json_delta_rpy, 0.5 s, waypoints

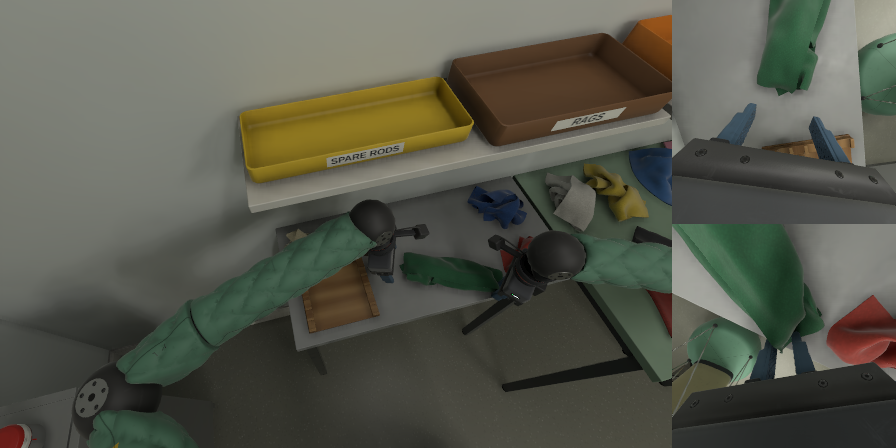R 593 -209 14, 5 4 -100, 68 -73 0, 22. L 704 34 54, 0 -30 -96, -93 36 -11, 75. Base. Camera 417 211 748, 52 -9 -85, -21 -98 -3

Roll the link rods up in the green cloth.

{"right": {"position": {"x": -0.1, "y": 0.4, "z": 0.0}, "grip": 0.16}, "left": {"position": {"x": -0.5, "y": -0.1, "z": 0.2}, "rotation": {"roll": 0.3, "pitch": 0.4, "yaw": 0.3}}, "base": {"forward": -0.1, "left": 0.0, "turn_left": 0.0}}
